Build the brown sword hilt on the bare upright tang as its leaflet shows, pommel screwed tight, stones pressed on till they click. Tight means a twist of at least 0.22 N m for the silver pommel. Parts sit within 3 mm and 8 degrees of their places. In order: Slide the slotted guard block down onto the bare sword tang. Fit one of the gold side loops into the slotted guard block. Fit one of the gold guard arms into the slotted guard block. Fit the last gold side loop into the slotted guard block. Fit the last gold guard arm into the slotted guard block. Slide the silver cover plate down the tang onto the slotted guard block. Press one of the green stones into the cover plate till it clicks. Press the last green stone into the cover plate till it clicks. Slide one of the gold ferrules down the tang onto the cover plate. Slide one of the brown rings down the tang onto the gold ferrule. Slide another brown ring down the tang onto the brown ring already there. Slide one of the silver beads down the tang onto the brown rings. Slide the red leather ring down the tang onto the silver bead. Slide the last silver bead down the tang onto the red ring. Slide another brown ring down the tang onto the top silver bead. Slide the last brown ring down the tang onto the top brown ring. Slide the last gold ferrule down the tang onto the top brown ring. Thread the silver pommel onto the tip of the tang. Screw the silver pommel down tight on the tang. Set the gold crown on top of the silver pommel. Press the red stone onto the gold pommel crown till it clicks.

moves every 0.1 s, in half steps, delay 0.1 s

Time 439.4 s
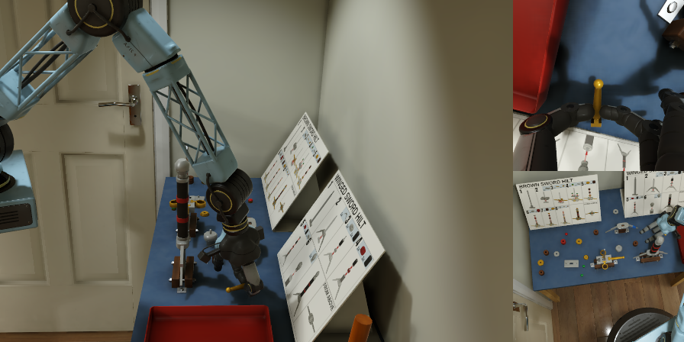C522 R500686534517598513455495589006t500482658i530606670m500511660r470608670e424521530

R485382519500520500500
R485368525500522500500r500498501
R486366527500524502500
R488366529500524502500
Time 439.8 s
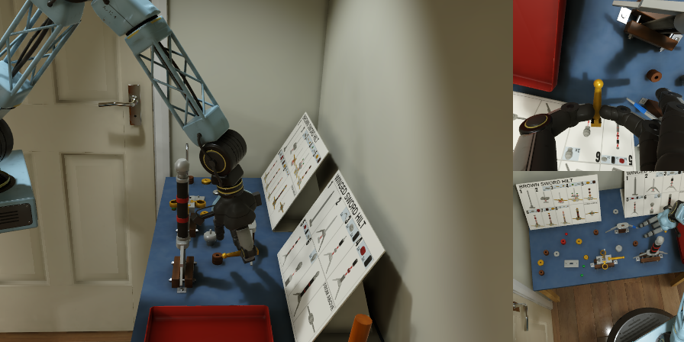C522 R498662538519597511468496594006t500482658i530604672m500511660r470606671e410506541

R488368533498524502500r500498501
R490378531498522502500
R492394527500518502500
R493420522500516502500
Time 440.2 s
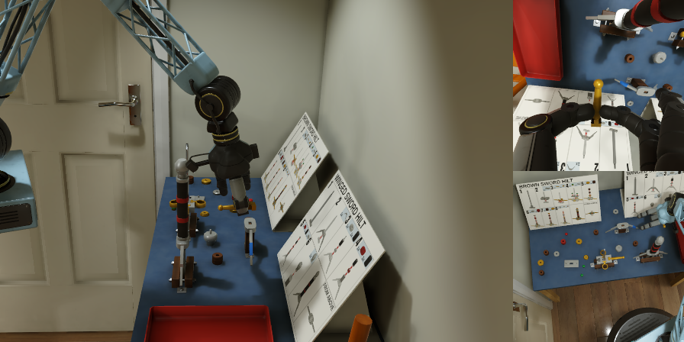C522 R495635544521598507484496599006t500482658i530603672m500511660r470604672e391495551

R493444522500516502500
R494466534500524502500
R493478551500534500500
R492486573500540500500
